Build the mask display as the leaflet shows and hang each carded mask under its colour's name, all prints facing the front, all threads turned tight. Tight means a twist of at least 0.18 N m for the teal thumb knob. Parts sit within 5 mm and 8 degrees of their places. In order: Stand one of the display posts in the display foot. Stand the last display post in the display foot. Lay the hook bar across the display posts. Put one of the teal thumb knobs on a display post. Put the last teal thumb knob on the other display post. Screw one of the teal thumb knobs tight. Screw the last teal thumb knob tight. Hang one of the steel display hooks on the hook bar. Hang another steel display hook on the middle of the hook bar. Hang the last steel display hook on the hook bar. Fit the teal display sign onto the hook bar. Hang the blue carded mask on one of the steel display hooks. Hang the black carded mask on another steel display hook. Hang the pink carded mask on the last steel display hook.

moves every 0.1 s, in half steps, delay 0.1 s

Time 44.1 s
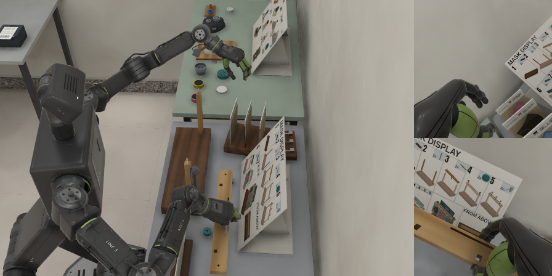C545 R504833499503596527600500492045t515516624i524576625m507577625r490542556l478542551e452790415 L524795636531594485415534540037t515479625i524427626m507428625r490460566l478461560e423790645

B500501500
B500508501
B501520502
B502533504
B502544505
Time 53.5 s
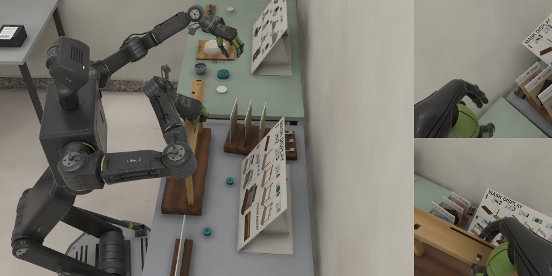C545 R480798583503596527600500490045t515516624i524576625m506577625r490543556l478542551e473764499 L519795673531594486414534538037t515479625i524427626m507428625r490460566l478461560e418790680

R497508497
R497508497
hold
hold
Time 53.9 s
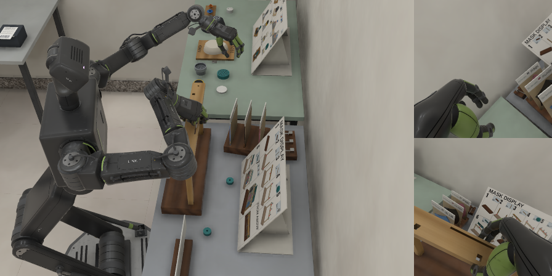C545 R480800583503596527600500490045t515516624i524576625m506577625r490543556l478542551e473765499 L519795673531594486414534538037t515479625i524427626m507428625r490460566l478461560e418790680

R497498497
hold
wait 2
R497504497
R497512497e500502500
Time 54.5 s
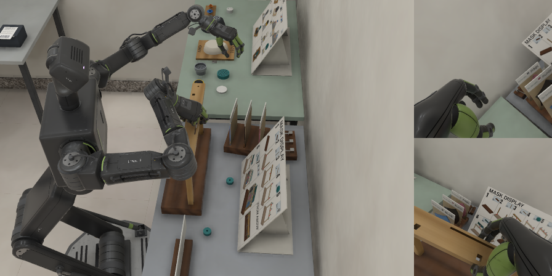C545 R479801583503596527600500490045t515516624i524576625m506577625r490543556l478542551e473766499 L519795673531594486414534538037t515479625i524427626m507428625r490460566l478461560e418790680

R500518497
R500516497t501511498i499495499m501495499
Rt500504500i500498500m500498500
Rt500499500i500501500m500501500
